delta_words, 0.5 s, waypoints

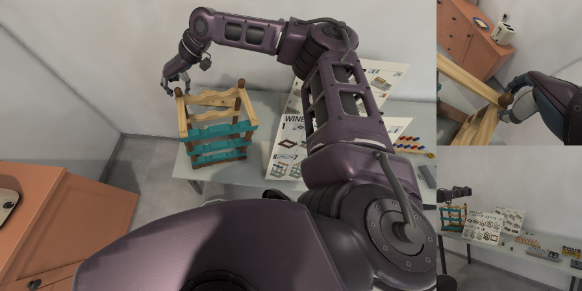R -132 349 380, -4 100 -3, -99 -4 -11, 37, tips 12 15 104, 20 64 105, 6 65 105, -9 34 55, -18 33 49. Base. Camera 643, 0 89 45, 100 0 0

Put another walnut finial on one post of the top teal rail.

R right 4 up 31 away 1 tipaway 0t500500500i500501500m500500500r500500500l501500501 B500500500
